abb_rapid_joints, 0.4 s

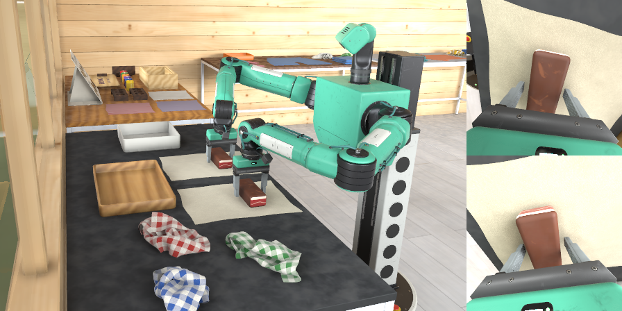R joints 106 37 -110 110 -85 85 -19, 535 -180 21, 0 -18 -98, 100 0 0, 82. L joints 85 42 -84 110 87 -94 -23, 544 165 26, 1 0 -100, 100 -1 1, 82. Torso joints 494. Base. Camera 1087 1488 649, -32 -89 -33, -94 33 2
T_ROB_R: MoveAbsJ [105.8,36.8,-110.5,110.3,-85.3,85.2,-18.9], vmax, fine, tool0;
T_ROB_R: g_MoveTo 81.7;
T_ROB_L: MoveAbsJ [85.2,41.5,-83.5,109.8,87.2,-94.0,-22.8], vmax, fine, tool0;
T_ROB_L: g_MoveTo 82.3;
Set_torso [493.7];
Set_base [0.0,0.0,0.0];

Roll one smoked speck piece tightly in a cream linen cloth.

T_ROB_R: MoveAbsJ [107.3,36.8,-109.3,110.2,-83.6,86.8,-19.3], vmax, fine, tool0;
T_ROB_L: MoveAbsJ [86.6,41.4,-82.5,109.7,88.9,-95.5,-22.7], vmax, fine, tool0;
Set_torso [495.6];
